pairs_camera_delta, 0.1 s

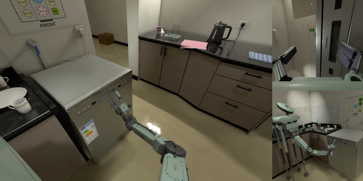R -167 35 849, -55 -82 12, -45 41 79, 120. Base. Head 32 39. Camera 1348, 0 -78 -63

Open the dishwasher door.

position x=-5 y=-6 z=+0 grip=+1 | base forward=+0 left=+0 turn_left=+0.0 | head pan=-0.1 tilt=+0.0
